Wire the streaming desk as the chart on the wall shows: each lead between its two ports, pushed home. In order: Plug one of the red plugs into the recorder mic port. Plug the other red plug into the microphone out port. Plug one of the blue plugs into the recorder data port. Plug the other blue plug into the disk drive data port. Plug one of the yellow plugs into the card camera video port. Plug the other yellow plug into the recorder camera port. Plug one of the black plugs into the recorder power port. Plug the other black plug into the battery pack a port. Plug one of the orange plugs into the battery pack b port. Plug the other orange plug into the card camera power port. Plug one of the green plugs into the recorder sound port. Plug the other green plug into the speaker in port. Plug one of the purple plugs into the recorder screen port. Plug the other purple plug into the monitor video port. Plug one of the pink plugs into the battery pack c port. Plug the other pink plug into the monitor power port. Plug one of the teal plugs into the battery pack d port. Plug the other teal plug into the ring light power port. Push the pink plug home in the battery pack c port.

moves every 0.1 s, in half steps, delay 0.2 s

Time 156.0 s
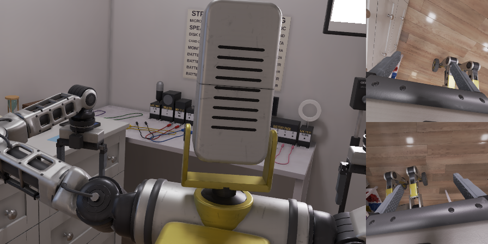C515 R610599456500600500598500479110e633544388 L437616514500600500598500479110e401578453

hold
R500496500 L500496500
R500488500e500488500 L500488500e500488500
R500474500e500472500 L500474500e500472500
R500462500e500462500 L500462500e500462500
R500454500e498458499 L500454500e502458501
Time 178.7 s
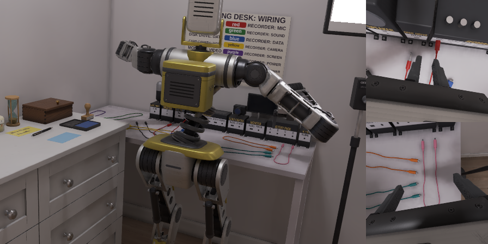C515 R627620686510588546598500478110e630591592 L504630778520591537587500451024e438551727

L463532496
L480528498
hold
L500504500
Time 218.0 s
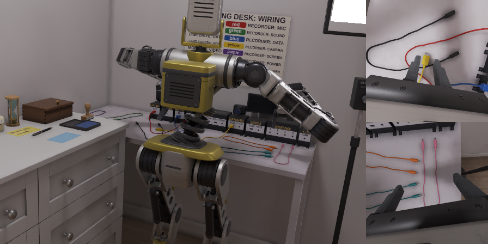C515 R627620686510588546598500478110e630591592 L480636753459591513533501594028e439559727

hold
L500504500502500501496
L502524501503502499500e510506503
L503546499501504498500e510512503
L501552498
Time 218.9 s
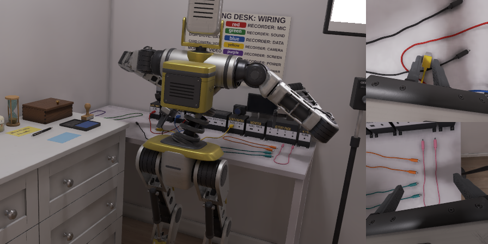C515 R627619686510588546598500478110e630591592 L480648753460590515535500594024e441563727

L500512500
hold
hold
L500500500500500500475
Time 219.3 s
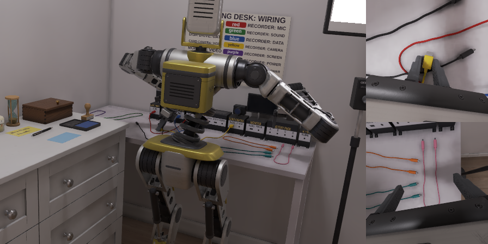C515 R627619686510588546598500478110e630591592 L480651753460590515535500594024e442565727

hold
hold
hold
hold
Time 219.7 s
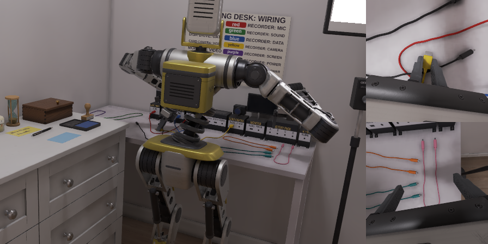C515 R627620686510588546598500478110e630591592 L480651753460590515535500594018e442565727

hold
L527494490500504500500
L548484482500508500500
L539464486500518500500e514480508
L516446496500530500500
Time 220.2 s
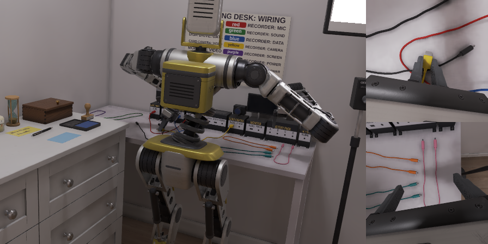C515 R627619686510588546598500478110e630591592 L484650751461591516537500593017e443565728

L510444499500536500500
L513450501500536500500
L528462507500536500500
L541476510500536500500
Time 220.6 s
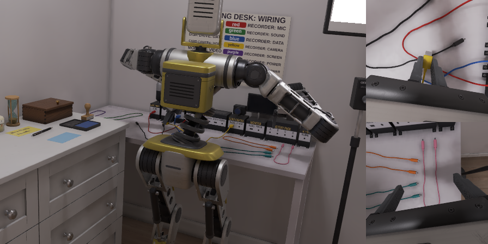C515 R627619686510588546598500478110e630591592 L488640750465591524557500582017e443560728

L548484510500536500500
L548488510500536500500e523486509
L548492510500538500500
L548494510500538500500
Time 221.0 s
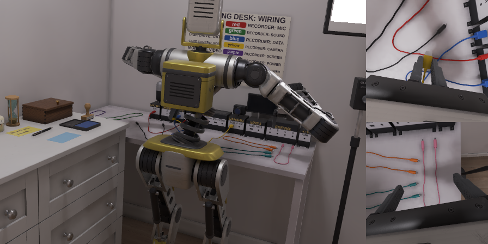C515 R627620686510588546598500478110e630591592 L497634752473591533577500564017e445557729

L546496509500536500500
L548496510501536498500
L548498510501536498500
L548498510500536500500
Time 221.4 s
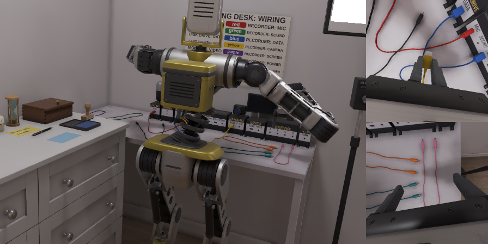C515 R627620686510588546598500478110e630591592 L508633754483590539592500539017e450555731

L548498510500536500500e520492505
L547498511500536500500e520488505
L547500511500538500500
L548502512500538500500
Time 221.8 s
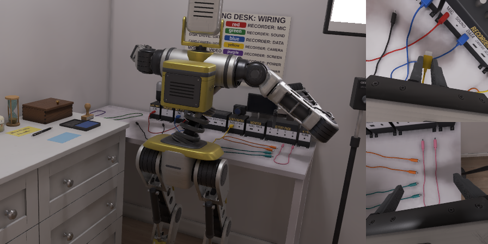C515 R627620686510588546598500478110e630591592 L518633756495590542599500512017e454554732

L551504516501536498500
L553508517501536498500
L553512520500536500500
L551516523500534500500
